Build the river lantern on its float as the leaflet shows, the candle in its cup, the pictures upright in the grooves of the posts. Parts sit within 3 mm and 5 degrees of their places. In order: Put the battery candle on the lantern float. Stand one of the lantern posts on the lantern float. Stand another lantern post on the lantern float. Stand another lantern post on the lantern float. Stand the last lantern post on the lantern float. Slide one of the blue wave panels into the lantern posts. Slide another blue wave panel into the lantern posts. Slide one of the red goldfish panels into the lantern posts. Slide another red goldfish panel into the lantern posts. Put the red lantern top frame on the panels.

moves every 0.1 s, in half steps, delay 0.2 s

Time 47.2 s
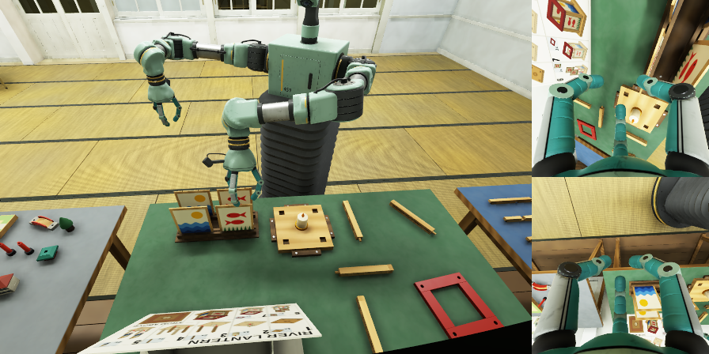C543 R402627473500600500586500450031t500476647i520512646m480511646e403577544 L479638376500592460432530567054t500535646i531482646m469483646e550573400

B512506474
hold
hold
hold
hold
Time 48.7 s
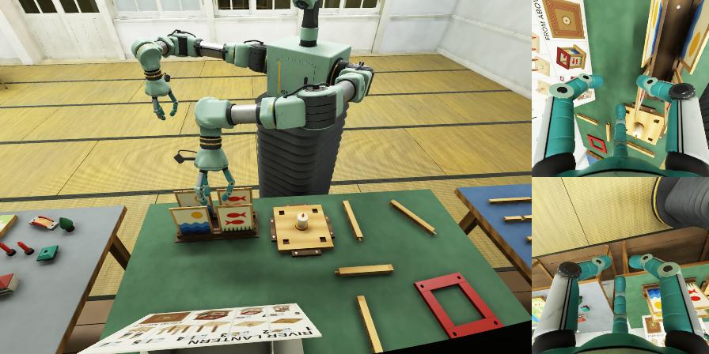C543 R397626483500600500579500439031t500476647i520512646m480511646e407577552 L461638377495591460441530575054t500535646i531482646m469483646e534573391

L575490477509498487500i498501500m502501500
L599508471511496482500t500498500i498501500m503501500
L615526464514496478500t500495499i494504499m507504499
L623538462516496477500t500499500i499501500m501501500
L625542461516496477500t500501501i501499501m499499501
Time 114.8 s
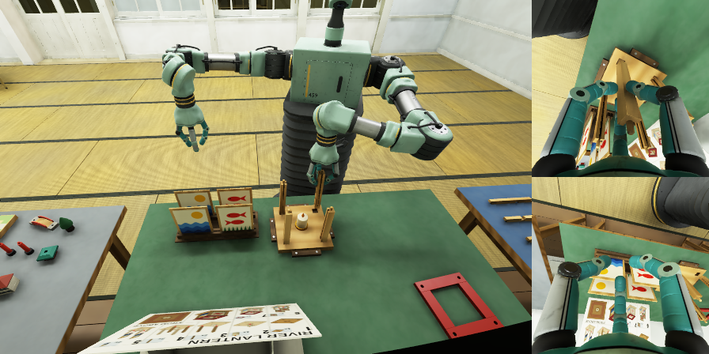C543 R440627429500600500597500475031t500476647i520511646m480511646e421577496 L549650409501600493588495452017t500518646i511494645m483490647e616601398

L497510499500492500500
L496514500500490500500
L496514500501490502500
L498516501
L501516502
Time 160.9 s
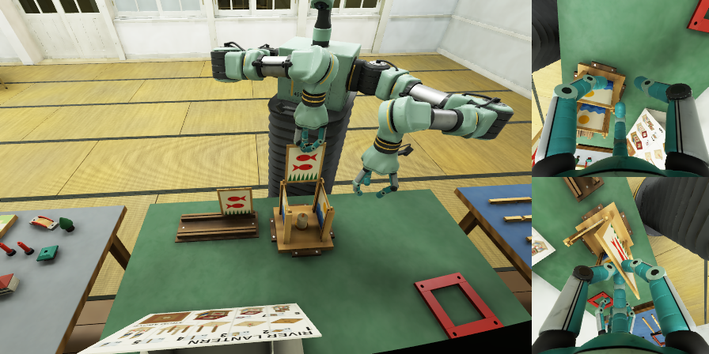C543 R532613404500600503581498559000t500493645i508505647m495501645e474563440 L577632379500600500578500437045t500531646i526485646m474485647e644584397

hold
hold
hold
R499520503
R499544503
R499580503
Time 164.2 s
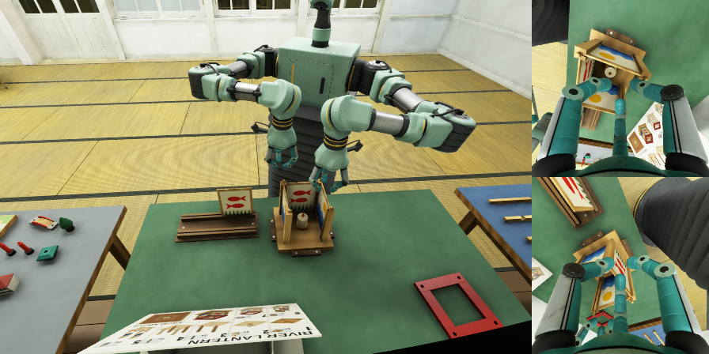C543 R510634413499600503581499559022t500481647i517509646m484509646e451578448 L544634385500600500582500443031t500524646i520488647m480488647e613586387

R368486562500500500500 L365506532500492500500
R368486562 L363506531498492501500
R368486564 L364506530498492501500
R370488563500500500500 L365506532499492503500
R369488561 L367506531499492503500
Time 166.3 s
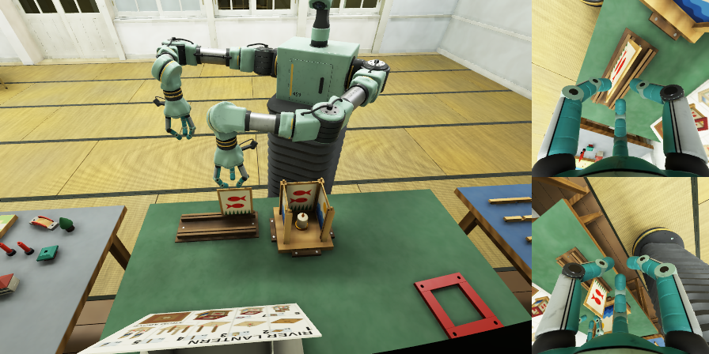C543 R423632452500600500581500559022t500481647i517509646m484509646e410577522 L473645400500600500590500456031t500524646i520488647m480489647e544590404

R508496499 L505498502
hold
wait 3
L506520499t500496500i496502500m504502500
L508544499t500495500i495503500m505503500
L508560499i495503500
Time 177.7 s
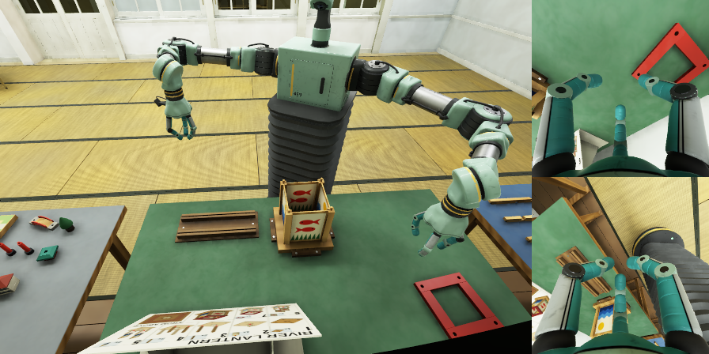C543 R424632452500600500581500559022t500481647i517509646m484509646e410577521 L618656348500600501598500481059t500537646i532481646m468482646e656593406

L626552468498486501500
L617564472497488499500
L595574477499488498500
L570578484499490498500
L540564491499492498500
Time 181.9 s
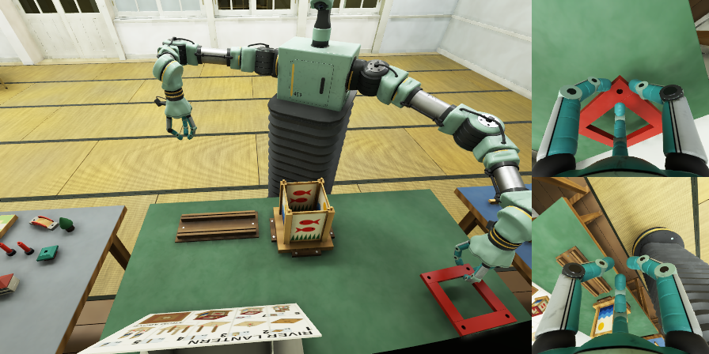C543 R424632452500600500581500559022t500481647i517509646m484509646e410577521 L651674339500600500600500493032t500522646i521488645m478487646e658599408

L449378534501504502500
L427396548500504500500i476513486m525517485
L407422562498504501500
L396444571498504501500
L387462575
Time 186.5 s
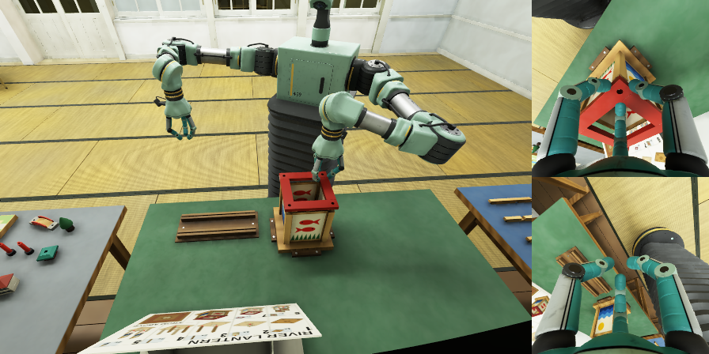C543 R423632452500600500581500559022t500481647i517509646m484509646e410577521 L548641405498600497598502478031t500522646i520488645m478487646e616596388

L503512501500500500500
L501514502501498497500t499480490i478512488m526516484
L501512502
L501508502
hold
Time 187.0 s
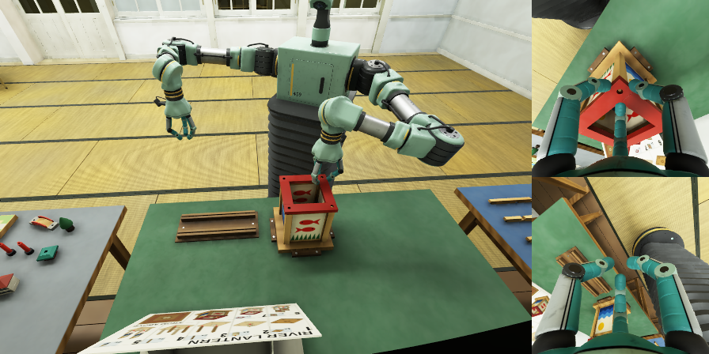C543 R423632452500600500581500559022t500481647i517509646m484509646e410577521 L548644405498600497598501478031t500522646i520488645m478487646e616598388

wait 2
L503498501t499485493i483510492m520513489
L503500501t500495498i494503498m507505497
Lt500501500i501500500m499500500
L503494501t500502500i502499500m498499500
L503474501t500503500i502498500m498499500
L504446500t500504500i503498500m497498500
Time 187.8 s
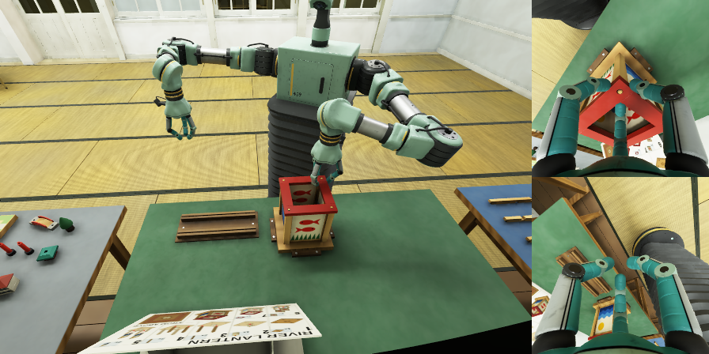C543 R423632452500600500581500559022t500481647i517509646m484509646e410577521 L548645405499600497598501479035t500524646i521487646m476486646e616599388

L519416489500500500500t500507500i505497500m495497500
L539402476502500499500m497498500
L570410455i504498500
L593428438504500498500i502499501
L610448427t500501501
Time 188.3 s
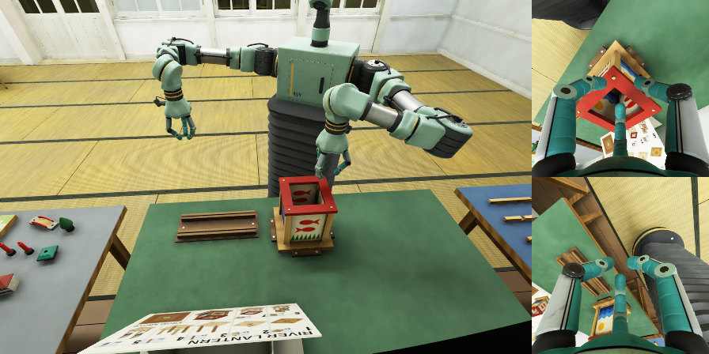C543 R423632452500600500581500559022t500481647i517509646m484509646e410577521 L552632402499600497598500479048t500532646i527484646m471484646e617591388

L613462425i501500501
L603472432502500499500
L586478444
L559484460
L537490475
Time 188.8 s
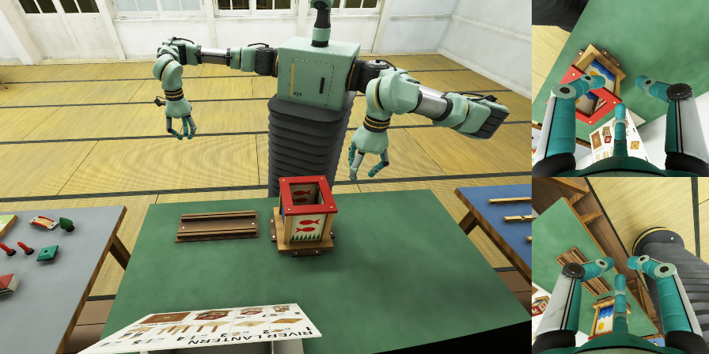C543 R424632452500600500581500559022t500481647i517509646m484509646e410577521 L571623389499600499598501479050t500533647i529483647m472484646e639582395

L517494490
hold
hold
hold
hold
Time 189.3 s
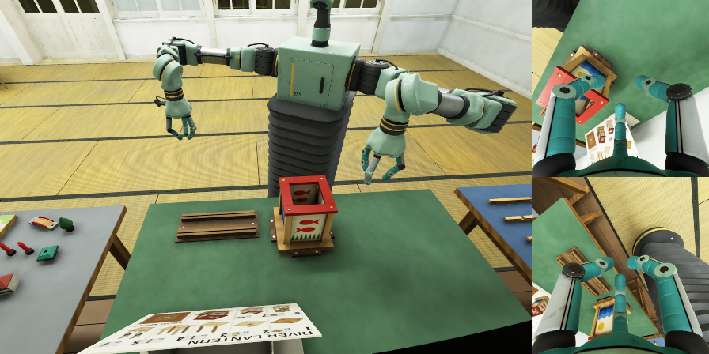C543 R423632452500600500581500559022t500481647i517509646m484509646e410577521 L579622383500600500598500479050t500533647i529483647m472484646e646581399

L501498502
hold
hold
hold
hold
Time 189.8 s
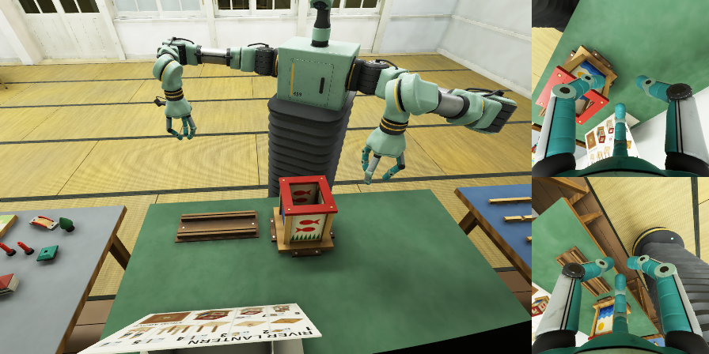C543 R424632452500600500581500559022t500481647i517509646m484509646e410577521 L579622383500600500598500479050t500533647i529483647m472484646e646581399

hold
hold
hold
hold
hold
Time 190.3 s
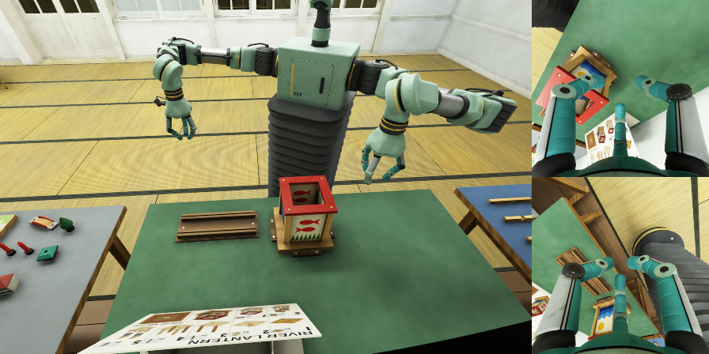C543 R424632452500600500581500559022t500481647i517509646m484509646e410577521 L579622383500600500598500479050t500533647i529483647m472484646e646581399

done
